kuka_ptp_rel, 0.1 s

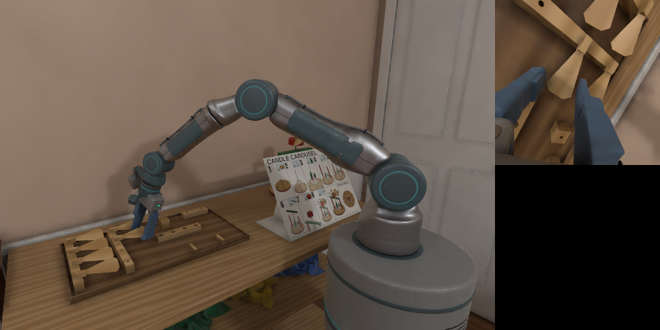R joints -43 55 72 7 30 107, 587 545 55, 25 31 -92, 89 31 34, 52. Torso joints 153. Base. Camera -388 686 507, 83 -49 -25, -51 -86 0

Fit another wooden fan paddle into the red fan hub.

PTP_REL {A1 0.04, A2 0.16, A3 -0.02, A4 0.07, A5 -0.14, A6 -0.11}
